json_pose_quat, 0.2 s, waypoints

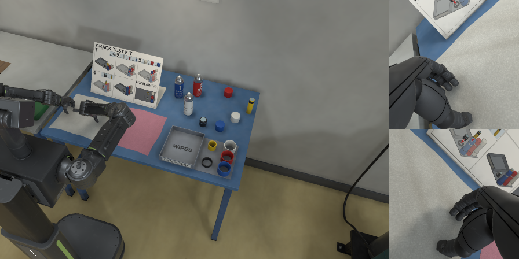R 565 27 19, 0 0 -100, 100 -1 0, 42, tips 13 13 105, 17 68 106, 3 67 105, -10 69 102, -23 70 92. L 568 214 18, 0 0 -100, -100 2 0, 44, tips 13 -11 104, 18 -68 105, 4 -68 105, -10 -68 102, -23 -70 92. Base. Camera -410 -730 1356, 62 13 -78, 28 -96 6
{"right": {"position": [0.565, 0.027, 0.019], "rotation": [0.001, -0.711, -0.703, -0.001], "gripper": 0.042, "thumb": [0.013, 0.013, 0.105], "index": [0.017, 0.068, 0.106], "middle": [0.003, 0.067, 0.105], "ring": [-0.010, 0.069, 0.102], "little": [-0.023, 0.070, 0.092]}, "left": {"position": [0.568, 0.214, 0.018], "rotation": [0.001, 0.702, -0.713, 0.002], "gripper": 0.044, "thumb": [0.013, -0.011, 0.104], "index": [0.018, -0.068, 0.105], "middle": [0.004, -0.068, 0.105], "ring": [-0.010, -0.068, 0.102], "little": [-0.023, -0.070, 0.092]}, "base": [0.000, 0.000, 0.000]}

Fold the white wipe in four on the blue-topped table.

{"right": {"position": [0.565, 0.027, 0.015], "gripper": 0.044, "thumb": [0.013, 0.011, 0.105], "index": [0.018, 0.068, 0.106], "middle": [0.003, 0.068, 0.105], "ring": [-0.010, 0.068, 0.102], "little": [-0.023, 0.069, 0.092]}, "left": {"position": [0.568, 0.213, 0.015], "thumb": [0.012, -0.011, 0.105], "middle": [0.003, -0.067, 0.105]}}
